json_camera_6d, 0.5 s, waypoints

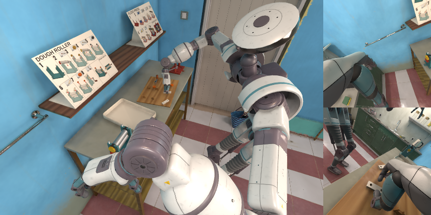R 50 -146 1618, 0 77 64, -7 64 -77, 19, tips 24 31 133, 25 85 135, 9 55 93. L -140 225 499, 0 74 67, 100 1 -1, 119, tips 21 14 152, 30 -130 154, 6 -130 154. Base. Camera 1796, 0 -75 -67
{"right": {"position": [0.050, -0.146, 1.618], "rotation": [0.997, 0.048, -0.055, -0.073, 0.636, -0.768], "gripper": 0.019, "thumb": [0.024, 0.031, 0.133], "index": [0.025, 0.085, 0.135], "middle": [0.009, 0.055, 0.093]}, "left": {"position": [-0.140, 0.225, 0.499], "rotation": [0.012, -0.667, 0.745, 1.000, 0.011, -0.006], "gripper": 0.119, "thumb": [0.021, 0.014, 0.152], "index": [0.030, -0.130, 0.154], "middle": [0.006, -0.130, 0.154]}, "base": [0.000, 0.000, 0.000]}

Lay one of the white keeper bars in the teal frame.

{"right": {"position": [0.049, -0.134, 1.628], "rotation": [0.997, 0.057, -0.047, -0.073, 0.639, -0.766], "gripper": 0.009, "thumb": [0.025, 0.037, 0.133], "index": [0.027, 0.076, 0.135], "middle": [0.009, 0.055, 0.093]}, "left": {"position": [-0.140, 0.225, 0.499], "rotation": [0.012, -0.669, 0.744, 1.000, 0.011, -0.006], "gripper": 0.119, "thumb": [0.021, 0.014, 0.152], "index": [0.030, -0.130, 0.154], "middle": [0.006, -0.130, 0.154]}, "base": [0.000, 0.000, 0.000]}
